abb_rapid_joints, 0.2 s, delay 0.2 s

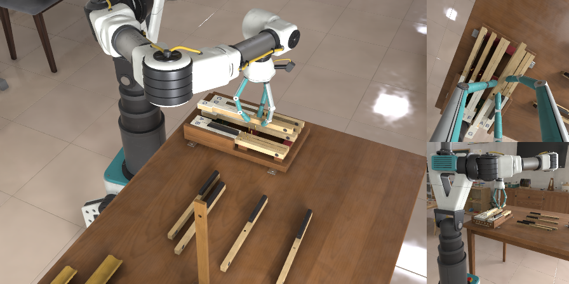R joints 108 47 -102 116 -86 82 -12, 452 -127 840, 1 1 -100, -19 -98 -1, 28, tips 0 -7 200, 23 13 199, -23 14 200. Torso joints 245. Base. Camera 728 -1264 1764, -26 71 -66, 94 33 -2
MoveAbsJ [108.2,47.5,-102.4,115.9,-86.5,82.3,-11.6], vmax, fine, tool0;
g_MoveTo 28.0;
Set_thumb [0.0,-7.4,199.9];
Set_index [23.5,12.9,199.4];
Set_middle [-23.2,13.8,200.2];
Set_torso [245.2];
Set_base [0.0,0.0,0.0];

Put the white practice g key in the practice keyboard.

MoveAbsJ [107.7,47.5,-102.4,115.9,-86.8,81.8,-11.9], vmax, fine, tool0;
g_MoveTo 13.0;
Set_thumb [0.0,1.4,196.8];
Set_index [22.4,6.0,198.5];
Set_middle [-23.3,7.9,199.7];
Set_base [-0.1,0.0,0.0];
